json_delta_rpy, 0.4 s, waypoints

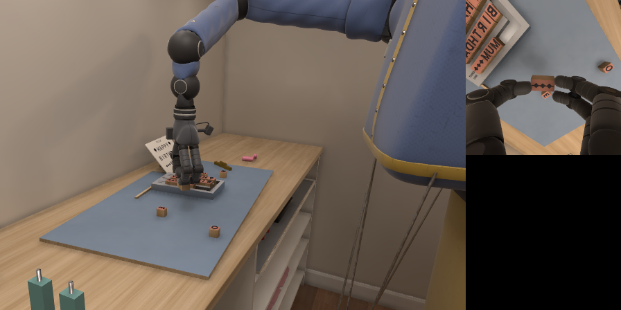R 648 -22 103, 0 1 -100, -62 78 0, 36, tips 0 -31 159, 15 27 160, -15 28 161. Base. Camera 328 868 455, 19 -94 -28, -98 -21 5

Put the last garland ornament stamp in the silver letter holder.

{"arm": {"position": {"x": -15.3, "y": -88.5, "z": -7.2}, "rotation": {"roll": -0.2, "pitch": 0.0, "yaw": 37.2}, "grip": 0.14, "thumb": {"thumb_x": 0.0, "thumb_y": 4.6, "thumb_z": -1.6}, "index": {"index_x": 0.0, "index_y": -2.8, "index_z": -0.8}, "middle": {"middle_x": 0.0, "middle_y": -3.3, "middle_z": -1.5}}}
